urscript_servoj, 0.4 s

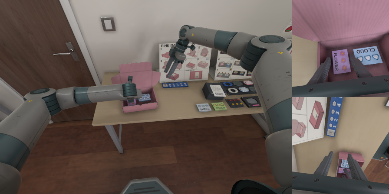R joints 93 30 -101 61 -68 76 -67, 760 -209 177, -3 29 -96, -100 -8 0, 50. L joints 69 21 -92 102 35 -84 90, 677 47 41, 55 4 -84, 8 -100 0, 67. Torso joints 734. Base. Head -5 48. Camera 136 -8 657, 66 -6 -75, -9 -100 0
servoj([1.6276, 0.5238, -1.7625, 1.0730, -1.1810, 1.3267, -1.1654]) # right
rq_move(155) # right
servoj([1.2042, 0.3702, -1.6004, 1.7797, 0.6137, -1.4642, 1.5723]) # left
rq_move(122) # left
set_torso([0.734])
set_base([0.000, 0.000, 0.0000])
set_head([-0.0887, 0.8386])

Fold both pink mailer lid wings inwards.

servoj([1.6267, 0.5235, -1.7630, 1.0737, -1.1819, 1.3253, -1.1646]) # right
servoj([1.3279, 0.4776, -1.5486, 1.9594, 0.7686, -1.5245, 1.4833]) # left
set_torso([0.735])
set_base([0.000, 0.000, 0.0001])
